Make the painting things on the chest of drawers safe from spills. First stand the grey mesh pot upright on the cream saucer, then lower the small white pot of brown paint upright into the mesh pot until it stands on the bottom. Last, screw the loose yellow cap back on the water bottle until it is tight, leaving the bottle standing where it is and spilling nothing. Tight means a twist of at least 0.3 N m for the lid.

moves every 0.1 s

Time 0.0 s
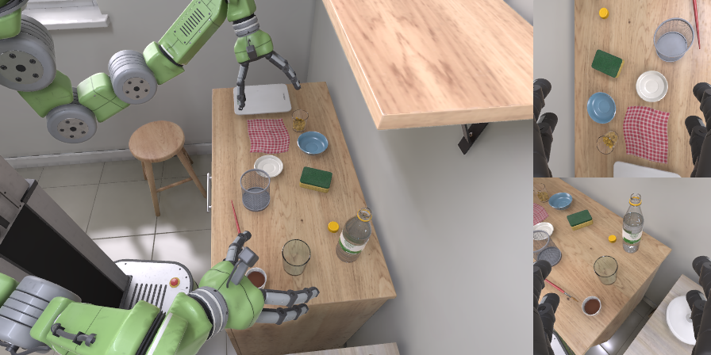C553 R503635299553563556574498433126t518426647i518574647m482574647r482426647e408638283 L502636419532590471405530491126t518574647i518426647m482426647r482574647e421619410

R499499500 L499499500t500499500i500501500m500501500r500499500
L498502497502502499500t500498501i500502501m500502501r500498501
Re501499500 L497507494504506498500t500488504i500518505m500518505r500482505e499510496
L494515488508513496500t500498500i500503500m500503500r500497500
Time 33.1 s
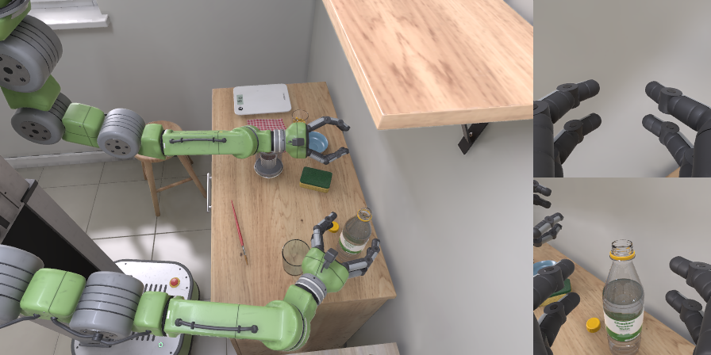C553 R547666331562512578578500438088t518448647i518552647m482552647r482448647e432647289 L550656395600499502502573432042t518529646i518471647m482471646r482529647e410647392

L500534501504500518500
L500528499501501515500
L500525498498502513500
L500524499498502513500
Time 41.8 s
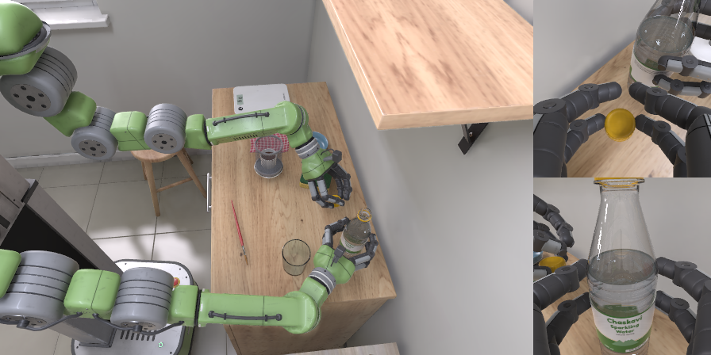C553 R556686342562512578578500438055t518465646i518536646m482537646r482464646e443655293 L549680367555567450434497425006t518513644i518492642m482477646r482520646e437645395

Rt500505499i500491499m500490499r500510499 L506437504503487505500
Rt500504499i500493499m500492499r500508499 L506438503503486505500
Rt500503500i500495500m500494500r500507500 L505443501503485505500e512472491
L504454495503483504500e511480487
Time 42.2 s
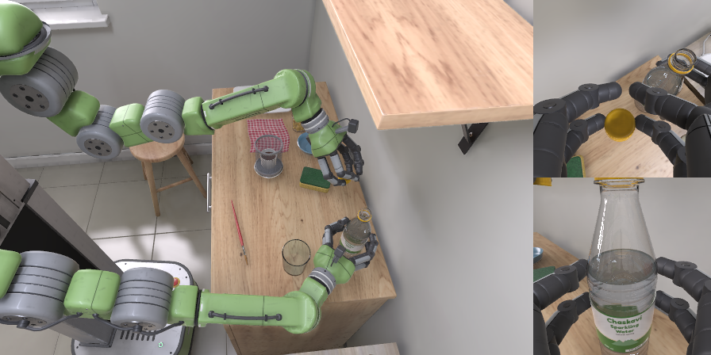C553 R556686342562512578578500438057t518464646i518537646m482538647r482464647e443655293 L552656368559573465451497413006t518513644i518492642m482477646r482520646e440633392

Rr500507499 L504467490503481503500
Rt500504500i500493499m500492499r500509499 L504480482503479502500
Ri500492499 L503491477503477502500
Rt500504499 L503497474503475500500e505496470
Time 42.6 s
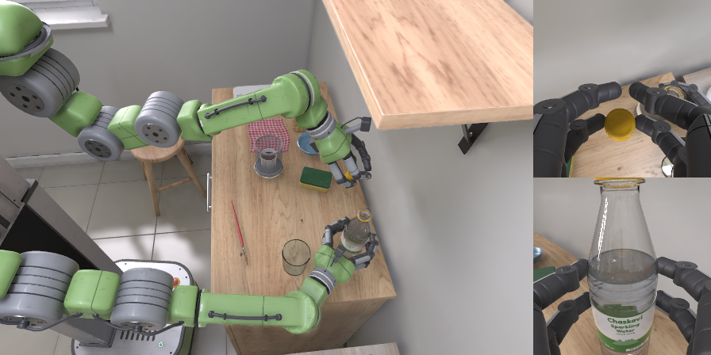C553 R556686342562512578578500438057t518464647i518537647m482538647r482464647e443655293 L554649361564576487480499402006t518513644i518492642m482477646r482520646e442627383

Ri500493499m500493499r500508499e502499500 L503499474503475498500e506502469
Rt500503499i500494499r500507499 L503500474503476496500t500506503i500489504m500504500r500499501e507501469
L504501475502476494500m500505500e506496469
Rt500505500i500491499m500491499r500509499 L504503477502476493500e506495470
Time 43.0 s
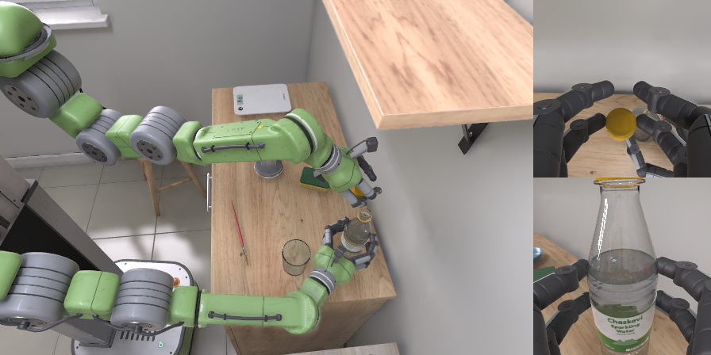C553 R556686342562512578578500438057t518464646i518537647m482538647r482464647e443655293 L556649353568573509511503401017t518517646i518485645m482477647r482522647e443627371

Rt500506499m500490498r500510498 L504502479501477491500m500506500e508495470
Ri500490498m500489498r500511498e502498500 L503502482501480491500m500506500r500496499e509500473
Rt500505499i500491499m500491499r500510498e503497500 L502502485501483491500m500507499r500495498e508501477
Rt500504500i500493499m500492499r500508499e503496500 L501501490501488493500r500494499e506500484
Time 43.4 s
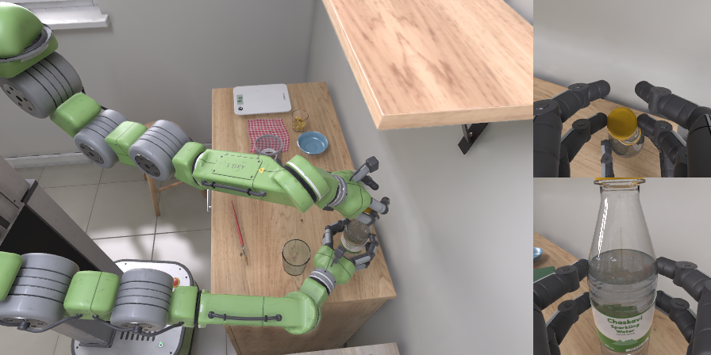C553 R556686342562512578578500438056t518465646i518537646m482538646r482464646e443655293 L558650345570563532541501409022t518519647i518481646m482478648r482523647e446626360

Rm500493499r500507499 L500500494500494495500m500507498r500493498
Rt500503499i500494499m500494499 L499500498500497498500m500508498
Rt500503499i500495499r500506499 L498500500r500492498
Rt500502499m500495499 Lr500491497
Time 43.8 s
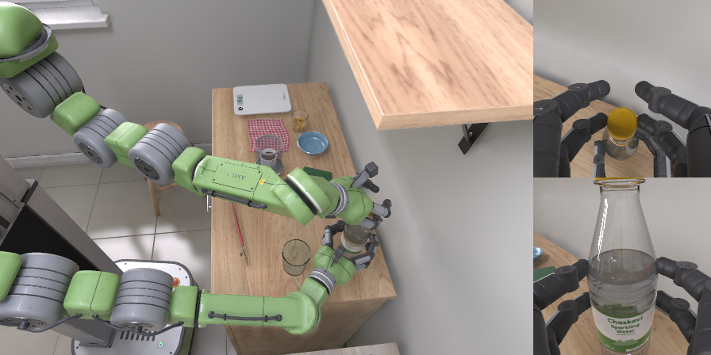C553 R556686342562512578578500438057t518464646i518537646m482538646r482464647e443655293 L559650344570562536545500411022t518519647i518481646m482479648r482523648e447625357

Rt500504500i500493499m500492499r500508499 Lm500508497
Rt500507499i500489499m500488499r500511498 Lm500509497r500490497
Rt500508499i500487498m500486498r500514498 Lr500490497
R497499501r500513498 L498500502m500510497r500489497
